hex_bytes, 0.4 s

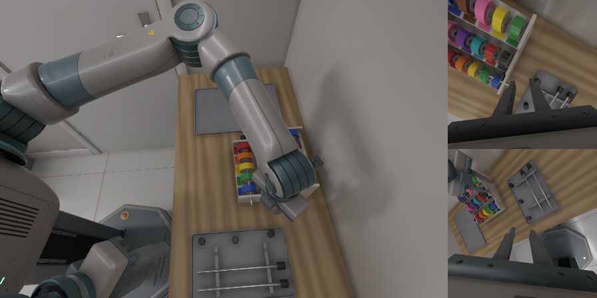R -148 474 14, 29 91 30, -51 41 -76, 36. L 114 616 155, 5 100 5, 64 0 -76, 34. Base. Camera 1556, -3 88 48, 100 3 0

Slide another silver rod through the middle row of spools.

8028037FF800800800B7B63EBD19B07CE806B5EBB7800800800
